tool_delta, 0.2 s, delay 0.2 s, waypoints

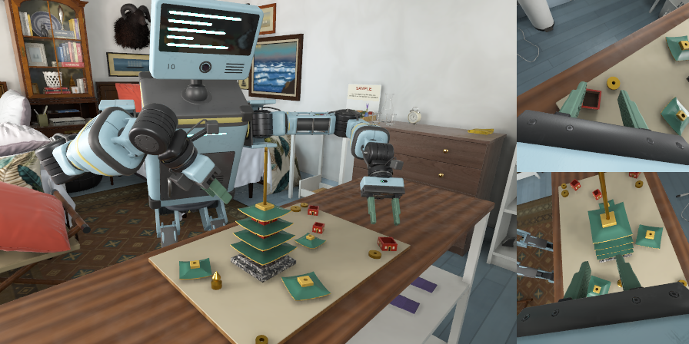R -83 254 669, 49 75 44, 67 0 -74, 42. L 357 380 820, -6 74 -67, -100 -1 8, 52. Base. Camera 477, 1 29 96, 100 -2 0

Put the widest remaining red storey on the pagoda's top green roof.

R500500500501501500500 L478484520504499496500 B500500500
